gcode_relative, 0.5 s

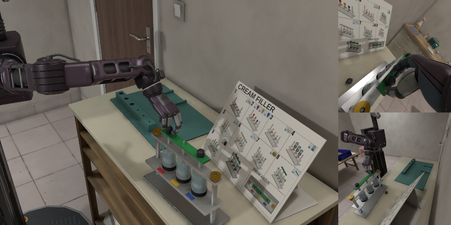R 514 -451 240, 0 1 -100, 48 -88 -1, 31, tips 13 17 104, 20 61 105, 6 61 105, -8 34 54, -18 33 49. Base. Camera 204 -1329 862, 28 81 -52, 94 -34 -1

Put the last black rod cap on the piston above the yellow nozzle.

G91 G1 X12.7 Y5.3 Z52.3 A-2.4 B3.4 C2.4 S31.6
M100 (middle) 0.0 1.0 0.0
M100 (ring) 0.0 -0.1 1.0
